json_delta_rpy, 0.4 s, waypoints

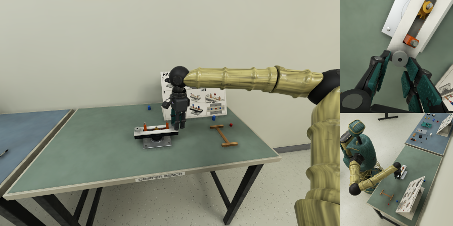R 652 -193 91, 0 0 -100, 100 9 0, 33. Head -14 32. Camera 137 -23 487, 82 -21 -53, -24 -97 0

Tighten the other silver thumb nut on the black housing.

{"arm": {"position": {"x": 12.8, "y": 6.5, "z": -0.6}, "rotation": {"roll": 0.1, "pitch": 0.1, "yaw": 44.7}}}
